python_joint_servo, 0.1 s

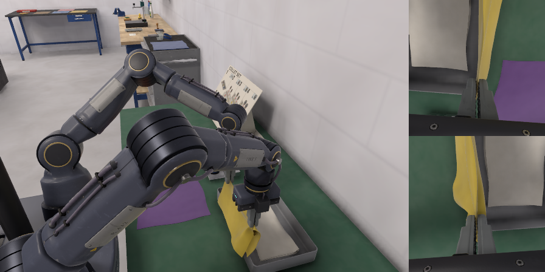R joints -11 48 6 79 -27 62 -58, 543 -92 1004, 0 0 -100, 100 -2 0, 2. L joints 3 51 29 78 -45 69 -51, 548 97 1003, 0 0 -100, -100 2 0, 3. Torso joints 594. Base. Camera 261 -570 1596, 25 82 -51, 96 -29 0
right.servo_j([-0.200, 0.830, 0.109, 1.385, -0.475, 1.082, -1.013])
right.gripper.move(0.002)
left.servo_j([0.047, 0.897, 0.513, 1.367, -0.788, 1.210, -0.882])
left.gripper.move(0.003)
torso.move(0.594)
base.move(0.000, 0.000, 0.000)

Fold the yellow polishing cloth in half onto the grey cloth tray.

right.servo_j([-0.186, 0.899, 0.106, 1.297, -0.479, 1.090, -1.039])
right.gripper.move(0.000)
left.servo_j([0.039, 0.961, 0.497, 1.280, -0.802, 1.214, -0.915])
left.gripper.move(0.006)
